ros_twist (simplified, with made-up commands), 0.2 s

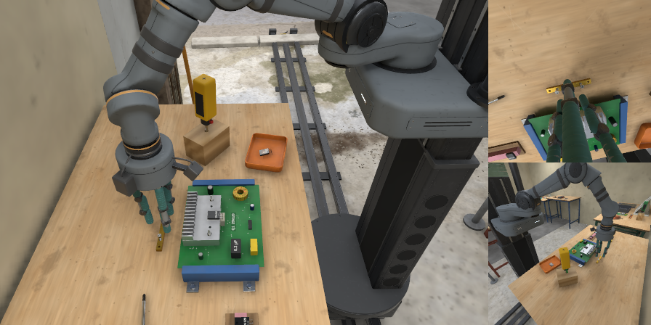R 589 260 48, 0 0 -100, 50 -87 0, 38. Base. Camera 418 735 657, -1 -73 -69, -100 2 0

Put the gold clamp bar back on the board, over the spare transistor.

twist: {linear: {x: 0.001, y: 0.000, z: -0.040}, angular: {x: 0.00, y: 0.01, z: -0.04}}
gripper: {position: 0.038}
cmd_vel: {linear: {x: 0.000, y: 0.000}, angular: {z: 0.00}}
